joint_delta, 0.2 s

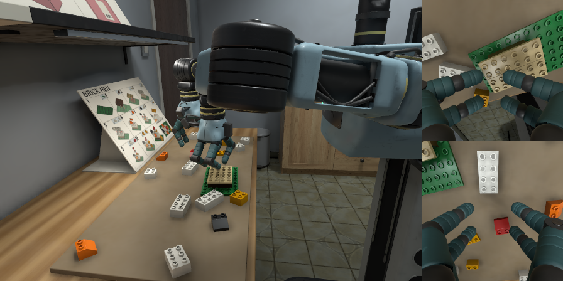R joints 99 24 -97 86 -82 87 -113, 502 -69 890, 0 0 -100, 99 -11 -1, 47, tips 18 -31 131, 19 32 131, -19 31 131, -19 -32 131. L joints 104 37 -102 115 -82 82 -33, 402 94 876, 0 0 -100, -32 -95 0, 20, tips 19 18 109, 19 -18 109, -19 -18 109, -19 18 109. Torso joints 598. Base. Camera 285 691 1157, 19 -93 -32, -98 -19 -4

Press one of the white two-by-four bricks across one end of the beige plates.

R485429500451494489522499t500499500i500500500m500500500r500500500 L506519492491502499772501t500499500i500500500m500500500r500499500 B500500500
